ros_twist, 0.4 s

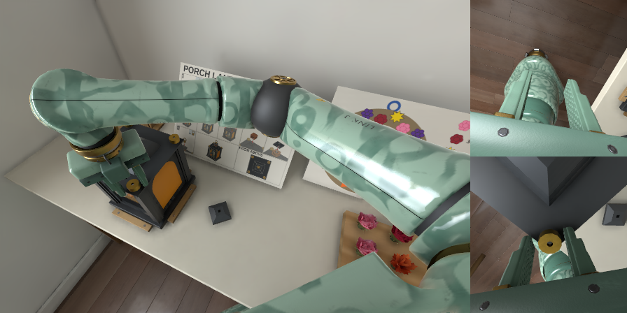R 436 99 206, 1 0 -100, 21 -98 0, 36. L 299 370 198, 0 -1 -100, 77 -63 0, 40. Base. Head -20 51. Camera 148 -26 580, 59 -22 -78, -35 -94 0

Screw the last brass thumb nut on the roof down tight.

right_twist: {linear: {x: 0.000, y: -0.006, z: 0.001}, angular: {x: 0.00, y: 0.00, z: -0.65}}
right_gripper: {position: 0.019}
left_twist: {linear: {x: 0.000, y: 0.000, z: 0.000}, angular: {x: 0.00, y: 0.00, z: 0.00}}
left_gripper: {position: 0.040}
cmd_vel: {linear: {x: 0.000, y: 0.000}, angular: {z: 0.000}}
head: {pan: 0.00, tilt: 0.00}
